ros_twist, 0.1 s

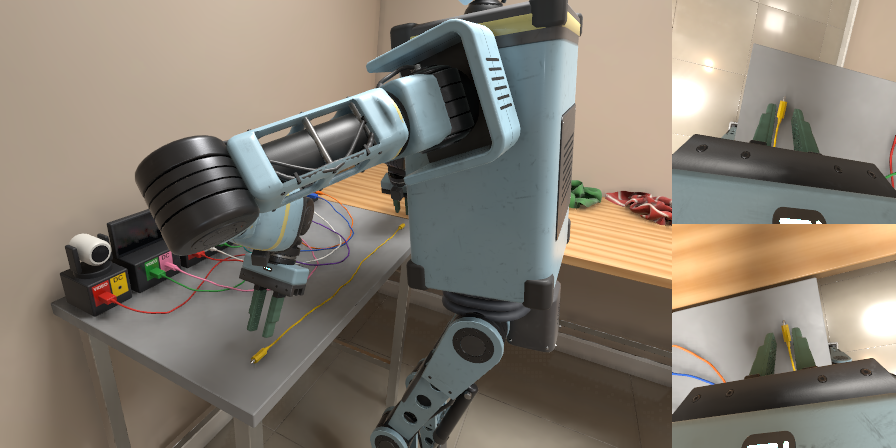R 268 -317 868, 2 -42 -91, -100 -6 0, 23. L 229 379 866, -2 42 -91, 100 6 0, 23. Base. Camera -187 811 1320, 49 -78 -39, -84 -54 4

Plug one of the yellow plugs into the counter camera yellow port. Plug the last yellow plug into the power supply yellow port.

right_twist: {linear: {x: -0.003, y: -0.008, z: -0.018}, angular: {x: 0.00, y: 0.00, z: 0.00}}
right_gripper: {position: 0.023}
left_twist: {linear: {x: -0.001, y: 0.001, z: -0.020}, angular: {x: 0.00, y: 0.00, z: 0.00}}
left_gripper: {position: 0.023}
cmd_vel: {linear: {x: 0.000, y: 0.000}, angular: {z: 0.00}}
